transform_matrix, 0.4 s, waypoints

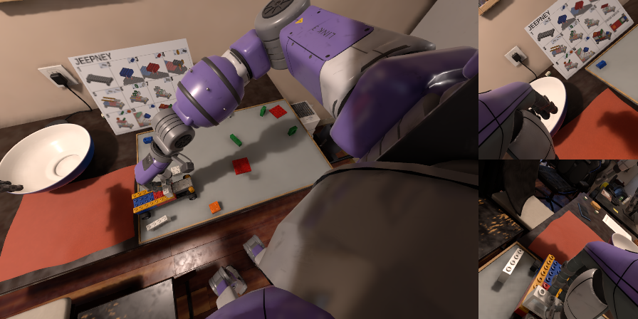R 403 20 118, 3 0 -100, 29 96 0, 10, tips 15 34 124, 24 60 125, 6 60 125, -10 42 56. L 515 309 222, 0 0 -100, -87 50 0, 96, tips 15 12 123, 21 -106 124, 4 -106 125, -13 -107 122. Base. Head -41 61. Camera 120 -43 585, 37 -32 -87, -66 -75 0
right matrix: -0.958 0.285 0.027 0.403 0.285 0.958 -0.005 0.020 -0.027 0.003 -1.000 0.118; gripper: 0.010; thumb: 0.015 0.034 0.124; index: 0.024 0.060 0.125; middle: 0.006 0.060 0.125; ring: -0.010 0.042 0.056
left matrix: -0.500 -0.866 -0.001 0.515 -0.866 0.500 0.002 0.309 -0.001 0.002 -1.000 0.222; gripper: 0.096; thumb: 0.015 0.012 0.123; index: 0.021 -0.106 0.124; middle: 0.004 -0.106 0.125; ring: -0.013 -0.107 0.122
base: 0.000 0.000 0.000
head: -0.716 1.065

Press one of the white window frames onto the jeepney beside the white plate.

right matrix: -0.958 0.285 0.027 0.403 0.285 0.958 -0.005 0.020 -0.028 0.003 -1.000 0.114; gripper: 0.000; thumb: 0.016 0.052 0.118; index: 0.023 0.051 0.122; middle: 0.006 0.051 0.122; ring: -0.010 0.042 0.057
